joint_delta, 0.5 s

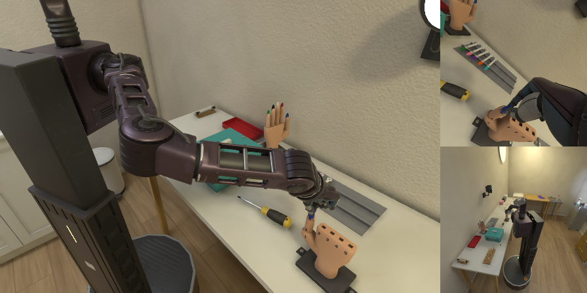R joints 96 136 -106 76 -67 45 137, 65 -673 178, 1 -4 -100, 87 -48 2, 0, tips 13 35 104, 14 46 106, 5 38 53, -8 36 47, -18 35 43. Torso joints 732. Base. Camera -392 -681 644, 73 40 -56, 46 -89 -4

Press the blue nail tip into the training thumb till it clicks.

R506497478497494479516500t503516494i503483493m500500500r500500501l500500500
